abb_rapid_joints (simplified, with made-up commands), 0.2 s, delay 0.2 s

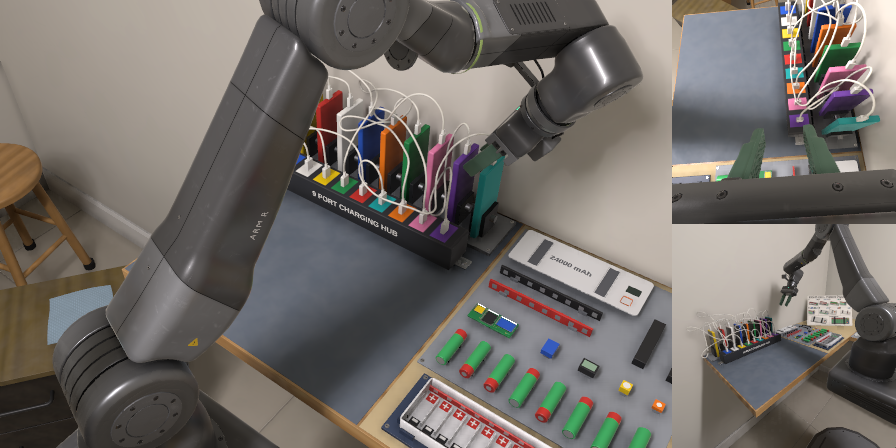R joints 19 45 57 33 90 -112, 616 -117 257, 1 57 -82, 100 -1 1, 40. Torso joints 528. Base. Camera -119 -424 836, 58 46 -67, 60 -80 -2
MoveAbsJ [18.7,44.7,57.3,33.1,89.8,-112.0], v10, fine, tool0;
g_MoveTo 40.4;
Set_torso [528.2];
Set_base [0.0,0.0,0.0];

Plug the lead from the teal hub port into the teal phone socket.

MoveAbsJ [19.0,43.1,59.1,32.9,90.0,-112.3], v40, fine, tool0;
Set_base [0.0,-0.1,0.0];
